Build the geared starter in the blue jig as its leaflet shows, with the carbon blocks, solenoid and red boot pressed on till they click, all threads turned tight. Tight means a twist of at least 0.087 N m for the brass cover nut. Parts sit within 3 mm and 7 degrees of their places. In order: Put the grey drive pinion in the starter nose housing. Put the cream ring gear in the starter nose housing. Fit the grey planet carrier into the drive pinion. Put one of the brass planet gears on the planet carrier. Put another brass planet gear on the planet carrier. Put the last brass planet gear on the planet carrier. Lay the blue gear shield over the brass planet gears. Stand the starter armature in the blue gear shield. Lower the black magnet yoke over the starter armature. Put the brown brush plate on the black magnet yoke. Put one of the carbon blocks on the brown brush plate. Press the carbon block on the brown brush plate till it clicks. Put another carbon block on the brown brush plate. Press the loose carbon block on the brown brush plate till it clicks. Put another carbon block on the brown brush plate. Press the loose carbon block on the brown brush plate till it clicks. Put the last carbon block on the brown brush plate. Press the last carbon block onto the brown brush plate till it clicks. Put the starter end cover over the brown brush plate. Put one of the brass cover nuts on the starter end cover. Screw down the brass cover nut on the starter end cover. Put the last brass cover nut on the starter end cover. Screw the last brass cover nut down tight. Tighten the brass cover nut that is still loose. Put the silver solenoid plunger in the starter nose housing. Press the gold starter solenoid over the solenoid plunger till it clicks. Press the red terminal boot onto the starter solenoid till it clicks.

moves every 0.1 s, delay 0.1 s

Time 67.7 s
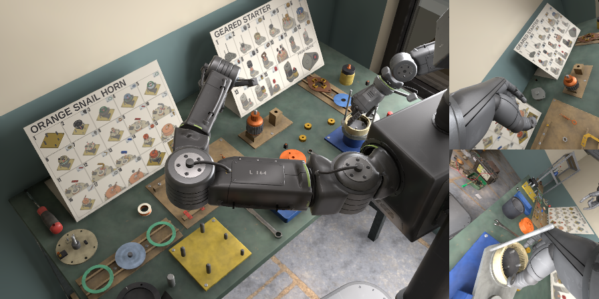C548 R601762518489598519415501448043t513501605i512577606m505537555r492535548l482534544e690686515 L496720492500600500526500403019t513483604i513438605m506464562r492466555l482467550e485681395

Rm500500504
Rm500499504r500500502l501499503
hold
Rr500500502l500500501
Rr500500502
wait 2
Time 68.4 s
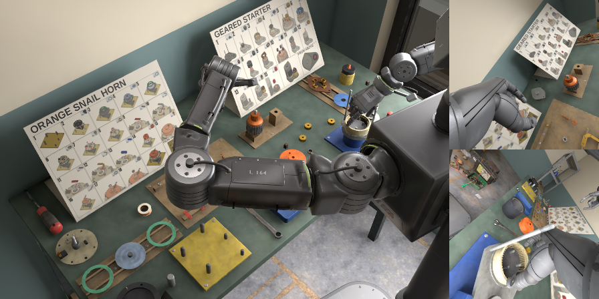C548 R601762518489598519415501448044t513500605i512579605m505536562r492534555l482533550e690686515 L496720492500600500526500403019t513483604i513438605m506464562r492466555l482467550e485681395

R501486499
R500472499
R499455501501500500500
R497447506502499501500t500501500i500498500
R489450518505498503500t500504500i500496500e498484500
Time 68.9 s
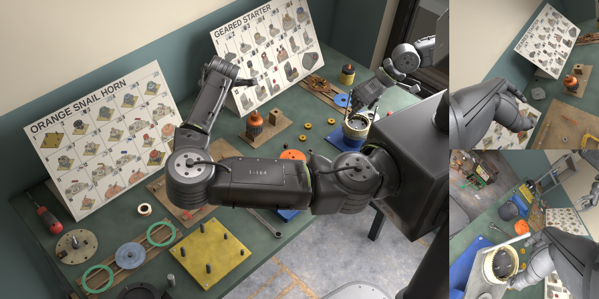C548 R601752518489597520415501448044t513500605i512579605m505536562r492534555l482533550e692684514 L496720492500600500526500403019t513483604i513438605m506464562r492466555l482467550e485681395

R481461531508496506500t500506500i500493500e490486505
R474480543511495508500t500511500i500489500
R472499547512494509500t500510500i500489500
R476523541510495508500t500509500i500496500
R482542530508497506500t500498500i500498500
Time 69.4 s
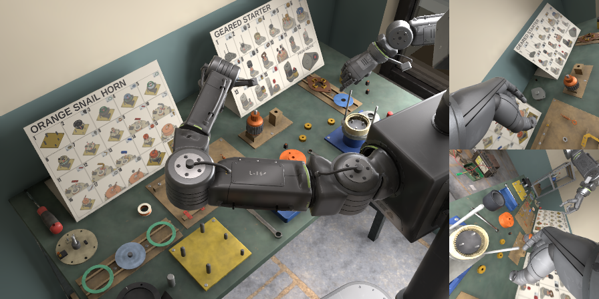C548 R590742535478592531419500442026t513512605i512566605m505536562r492534555l482533550e686681517 L496720492500600500526500403019t513483604i513438605m506464562r492466555l482467550e485681395

R490556516t500503499i501493499e481526509
R496562506503500502500t500499500i500497500e482529507
R500565501502500501500t500504500e484529505
R501564499t500506500i500495500 L501500499
R501555498t501514498i502487497m500500498r500500498l500500498
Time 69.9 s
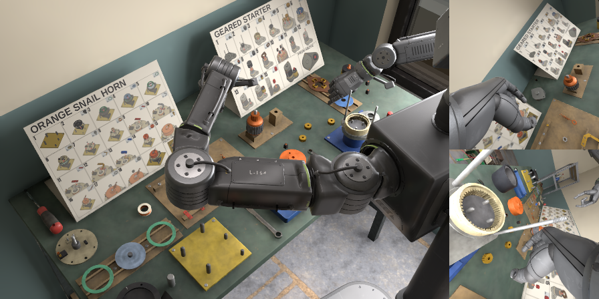C548 R587767540474590535419500441022t513515605i513562605m505536562r492534555l482533550e679693520 L496720491500600500526500403019t513483604i513438605m506464562r492466555l482467550e485681395

R501542498t500501500i500501500m500500501r500500501l500500501
R502525498m500500501r500500501l500500501
Rm500500501
hold
hold
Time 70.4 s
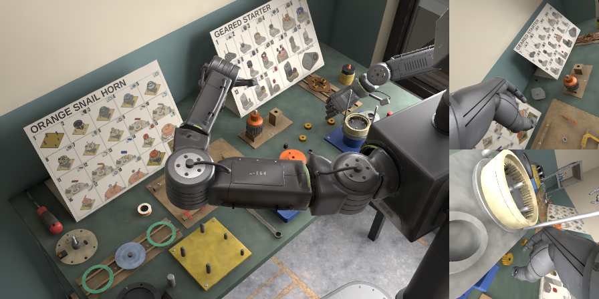C548 R587778540474590535419500441021t513516605i513563605m505536562r492534556l482533550e676700520 L496720492500600500526500403019t513483604i513438605m506464562r492466555l482467550e485681395

hold
R501509499
R501516499
R501519499
R501516499
R501509499
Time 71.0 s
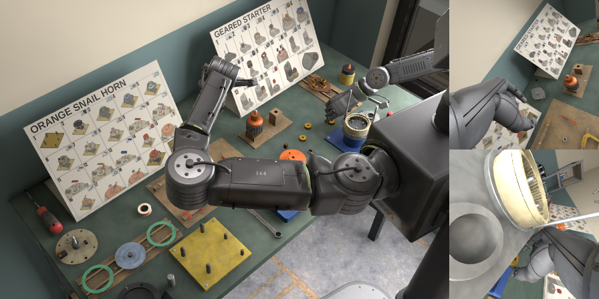C548 R588783540474590535419500441021t513516605i513563605m505536562r492534556l482533550e675704520 L496720492500600500526500403019t513483604i513438605m506464562r492466555l482467550e485681395

R501504499
hold
Rt500504500i500497500
Rt500506500i500495500
Rt500506500i500495500
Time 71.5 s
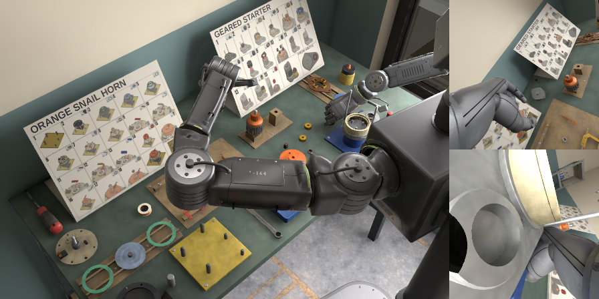C548 R588785540474590536419500441017t513519605i513561605m505536562r492534556l482533550e675705519 L496720492500600500526500403019t513483604i513438605m506464562r492466555l482467550e485681395

Rt500505500i500495500
Rt500505500i500495500
Ri500495500
Rt500502500i500494500
Rt500505498i500494498r500500499l500500499
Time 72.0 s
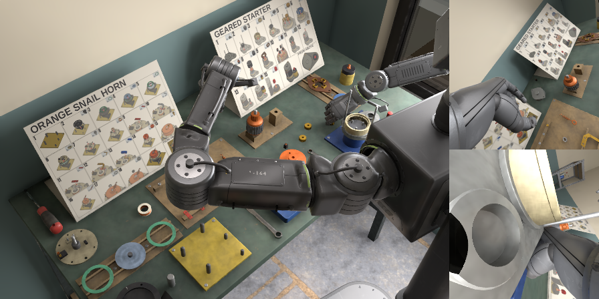C548 R588785540474590535419500441010t513523605i513556606m505536562r492534556l482533550e675705519 L496720492500600500526500403019t513483604i513438605m506464562r492466555l482467550e485681395

Rt501511497i502489497m500500498r500500498l501500498
Rt502516495i503486495m500500497
Rt501515495r500500497l501500498
Rt501515495i502485495m500500497l501500498
Rm500500497r500500498
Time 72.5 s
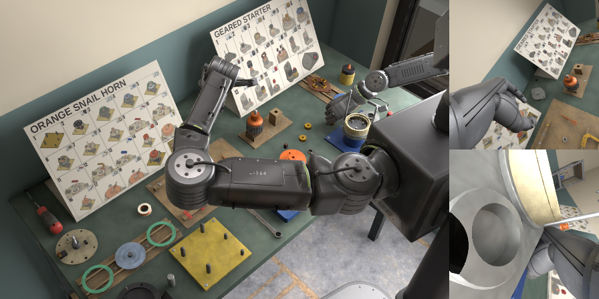C548 R588785540474590535419500441007t513525604i514554605m505536560r492534553l483533548e675705519 L496720492500600500526500403019t513483604i513438605m506464562r492466555l482467550e485681395

Rr500500498l500500498
Rm500500497r500500498l500500498
hold
Rm500500497r500500498l500500498
R500492499
R500479499e503486502
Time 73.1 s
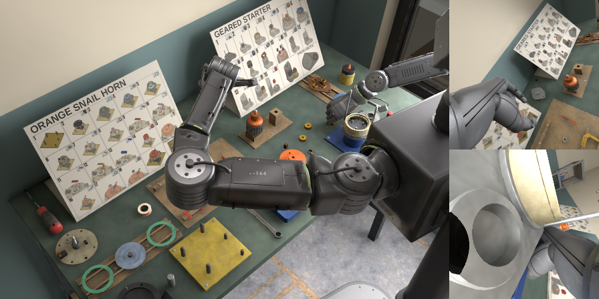C548 R588785540474590535419500441007t513525604i513554605m505536554r492534549l482533545e675704519 L496720492500600500526500403019t513483604i513438605m506464562r492466555l482467550e485681395

R500463499t501514496m500501499r500501498l500501499e507473503
R501447500e509466503
R501438499e514465500
R501433499e515465498
R501432499e513469497
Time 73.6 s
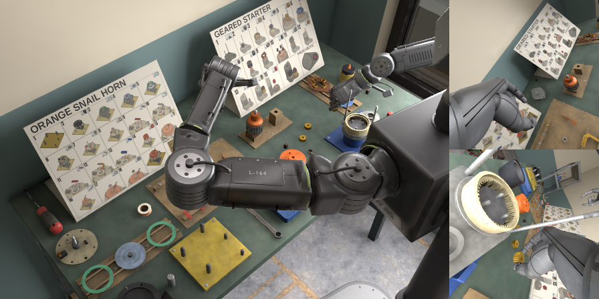C548 R588767540474590536419500441008t513525604i513554605m505537553r492534548l482534544e679694520 L496720492500600500526500403019t513483604i513438605m506464562r492466555l482467550e485681395

R501431499e513469495
R501431498500499500500e510472495
R502431495500498500500
R508439485500494500500
R517453471500488499500
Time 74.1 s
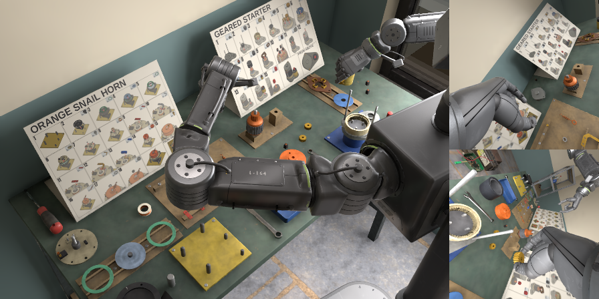C548 R588735538473590535421500439008t513525604i513554605m505537553r492534548l482534544e686680517 L496720492500600500526500403019t513483604i513438605m506464562r492466555l482467550e485681395

R525475459500483499500
R528501454500481499500e525506486
R524526460500483499500e518510490
R516547474499489499500
R508560487499494499500
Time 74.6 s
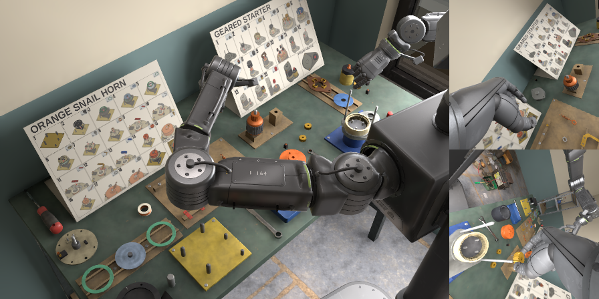C548 R598737523467590529436502423008t513525604i513554605m505537553r492534548l482534544e695682512 L496720491500600500526500403019t513483604i513438605m506464562r492466555l482467550e485681395

R503565495
R501559497
R501548498e490516506
R501532498e491510505
R501517498e495504503
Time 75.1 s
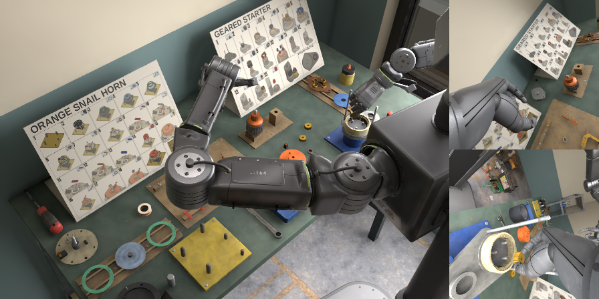C548 R598760521467590528438501422008t513525604i513554605m505537553r492534548l482534544e691690515 L496720492500600500526500403019t513483604i513438605m506464562r492466555l482467550e485681395

hold
hold
hold
R501501500499500501500
R501503500499501502500
R501506500
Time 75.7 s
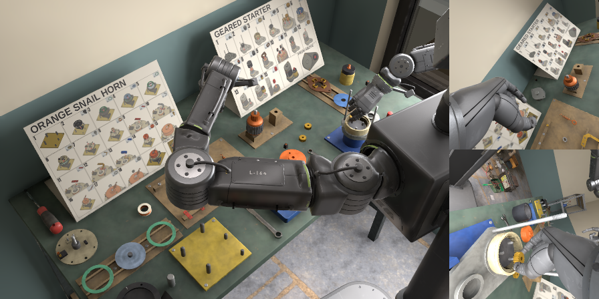C548 R598762521467590527438501422008t513525604i513554605m505537553r492534548l482534544e691691515 L496720492500600500526500403019t513483604i513438605m506464562r492466555l482467550e485681395

R500506500
R500505500
hold
hold
hold
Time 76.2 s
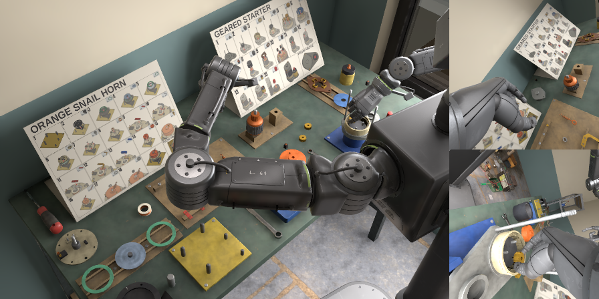C548 R598764522466590527437500422008t513525604i513554605m505537553r492534548l482534544e691692515 L496720492500600500526500403019t513483604i513438605m506464562r492466555l482467550e485681395

hold
Rt501511497i502488496r500501500l500501499
Rt500504499i500496499l500501500
Rt500499500i500501500r500499500l500500501
Rt500498500i500501500r500499500l500499501
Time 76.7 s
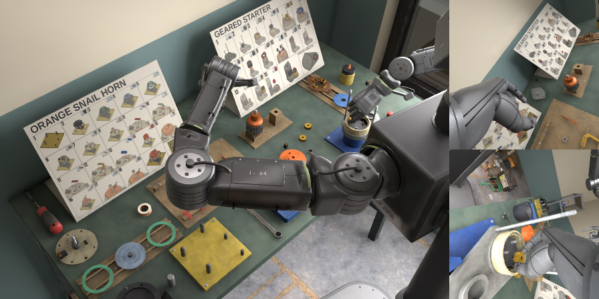C548 R598764522466590528437500422009t513525604i513556606m505537553r492535548l482535543e691692515 L496720492500600500526500403019t513483604i513438605m506464562r492466555l482467550e485681395

Rt500497500i500501500l500499500
hold
Rt500497500
hold
Rt500496501
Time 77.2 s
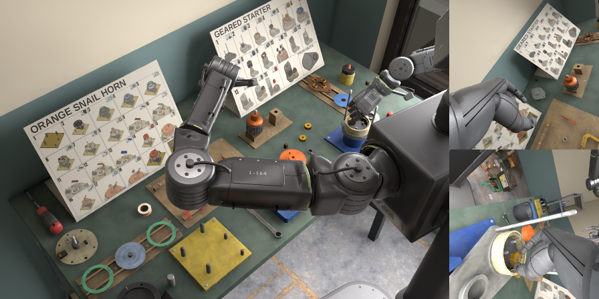C548 R598764522466590528437500422011t513524604i513557606m505537553r492534548l482534543e691692515 L496720491500600500526500403019t513483604i513438605m506464562r492466555l482467550e485681395

hold
Rt500496501
Rt500495501
hold
R501493499 L505499502500503501500
R501480499t500495501 L513499506501507502500
R501463500499500500500m500500501r500500501l500500501 L523499512502512504500
R501448500t500501500m500499503r500500502 L532499516503517506500e501496519
R504442504498504500500m500499506r500499503l501499504 L538499519503521506500e502494524
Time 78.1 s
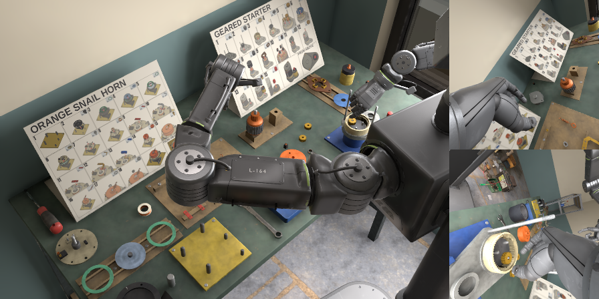C548 R598754522466590527437499422015t513519605i513557606m505537554r492534548l481534544e694688513 L502720495496600502514503401019t513483604i513438605m506464562r492466555l482467550e485681399

R509445509497510500500m500499506r500500505 L540500521504522507500
R513456515495516500500m500500502 L541500522504522507500
R516470520494520500500m500500502 L541500522504523507500
R517482522493521500500m500500502r500500502l500500501e513495489 L541499522504523506500t500501500i500499500
R518488523493522499500m500500502l500500501e512496490 L541499521504523506500
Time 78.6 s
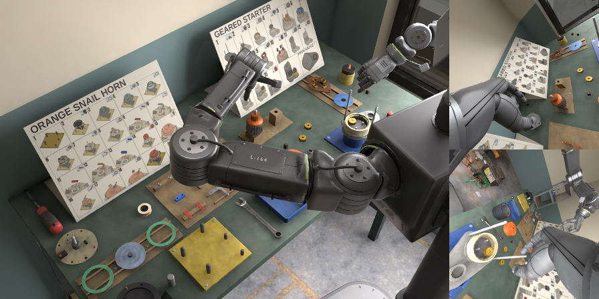C548 R604737529472592528422495438013t513521605i513557606m506536560r492534553l482533548e701684508 L519720505488599510480507402019t513483604i513438605m506464562r492466555l482467550e486679411

R518490523493522499500m500500502r500500502l500500502e511495490 L540500521504522506500
R517490522493523500500 L540500521504522507500
R517490522494523500500m500500502 L540500521504522507500
R518490523494523500500 L540500521504523507500
R518491523494522499500 L540500520504523506500
